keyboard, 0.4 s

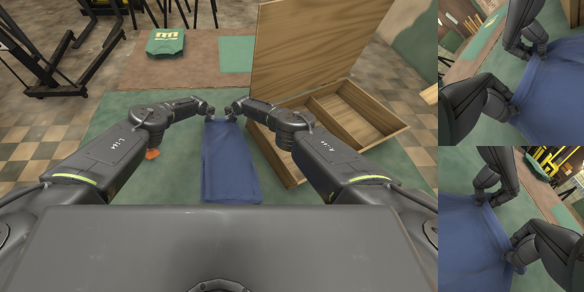R 56 667 525, 4 100 -8, -45 9 89, 2, tips 13 25 104, 18 40 105, 3 39 106, -10 37 102, -23 70 93. L -49 667 525, -4 100 -8, -45 -9 -89, 1, tips 13 -26 104, 18 -40 105, 3 -39 105, -10 -38 102, -23 -73 92. Base. Head 0 62. Camera 683, 0 88 47, 100 0 0

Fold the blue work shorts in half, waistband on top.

R> r22 s5 x2 L> a1 r23 s5 x1
